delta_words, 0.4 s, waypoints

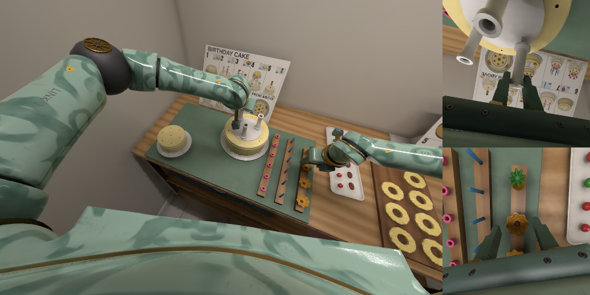R 359 534 264, 3 97 26, 99 1 -15, 55. L 88 423 470, 25 77 59, -92 0 39, 22. Base. Camera 614, 0 84 54, 100 0 0

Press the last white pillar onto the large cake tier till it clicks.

R left 1 tipaway 0 L right 1 down 14 close 22 B500500500
